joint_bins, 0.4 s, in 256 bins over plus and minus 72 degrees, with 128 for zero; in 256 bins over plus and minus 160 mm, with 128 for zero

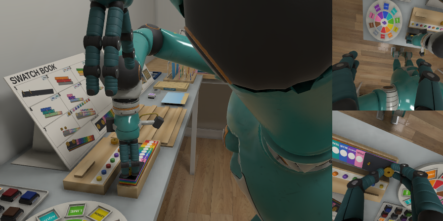R joints 137 31 -85 98 107 -82 -13, 409 89 71, 0 0 -100, -30 95 0, 15, tips 0 -16 145, 12 15 145, -12 17 146. L joints 170 85 -92 103 -47 115 -30, 375 250 346, 0 0 -100, 0 -100 0, 126, tips 0 75 145, 12 -74 147, -12 -74 147. Torso joints 338. Base. Camera 266 624 431, 9 -93 -36, -99 -10 0

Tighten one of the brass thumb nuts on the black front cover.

136 128 119 128 135 136 216 1 128 126 129 128 128 128 128 129 128 128 128 128 128 128 128 128 255 128 128 128 128 128 128 128 128 128 128 128 128 128
